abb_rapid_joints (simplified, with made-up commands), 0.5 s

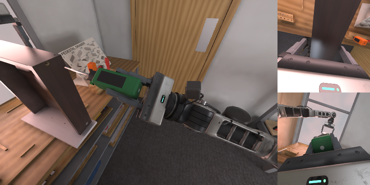R joints 31 45 -51 139 4 0 20, 324 22 399, 27 89 36, 75 -43 50, 42. L joints 124 44 -110 57 -75 106 -106, 520 384 413, 2 4 -100, 89 -46 0, 110. Torso joints 480. Base. Camera 124 -8 541, 75 -8 -66, -10 -99 0
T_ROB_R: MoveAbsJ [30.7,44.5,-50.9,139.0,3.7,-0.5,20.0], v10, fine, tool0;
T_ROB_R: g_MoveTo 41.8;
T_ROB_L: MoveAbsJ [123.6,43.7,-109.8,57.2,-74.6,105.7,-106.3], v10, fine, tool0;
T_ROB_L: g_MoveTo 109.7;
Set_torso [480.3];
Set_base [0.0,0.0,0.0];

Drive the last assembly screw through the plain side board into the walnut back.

T_ROB_R: MoveAbsJ [30.6,44.5,-50.7,139.1,3.6,-0.4,20.0], v10, fine, tool0;
T_ROB_R: g_MoveTo 31.7;
T_ROB_L: MoveAbsJ [125.2,41.5,-109.0,52.5,-74.4,109.0,-108.9], v60, fine, tool0;
T_ROB_L: g_MoveTo 110.0;
Set_base [0.1,0.0,0.0];
